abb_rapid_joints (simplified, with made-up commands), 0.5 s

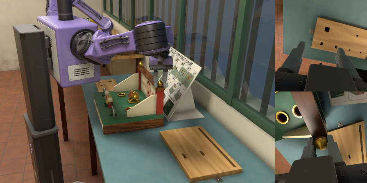R joints 149 70 32 135 -51 -93 16, 365 -265 214, 0 0 -100, 91 -41 0, 27. L joints 165 49 -6 123 -47 -61 31, 401 369 171, 0 0 -100, -20 -98 0, 69. Torso joints 787. Base. Camera -299 -1202 653, 47 80 -38, 86 -50 0
T_ROB_R: MoveAbsJ [148.8,70.4,32.4,135.1,-50.6,-93.3,16.5], v10, fine, tool0;
T_ROB_R: g_MoveTo 27.3;
T_ROB_L: MoveAbsJ [165.3,49.3,-5.9,122.6,-47.0,-60.5,31.4], v10, fine, tool0;
T_ROB_L: g_MoveTo 69.0;
Set_torso [787.4];
Set_base [0.0,0.0,0.0];

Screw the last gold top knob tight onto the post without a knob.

T_ROB_R: MoveAbsJ [156.6,63.4,23.6,135.2,-49.1,-85.3,76.3], v80, fine, tool0;
T_ROB_R: g_MoveTo 23.8;
T_ROB_L: MoveAbsJ [165.2,49.4,-6.0,122.6,-47.0,-60.5,31.3], v10, fine, tool0;
Set_base [-0.1,0.0,0.0];
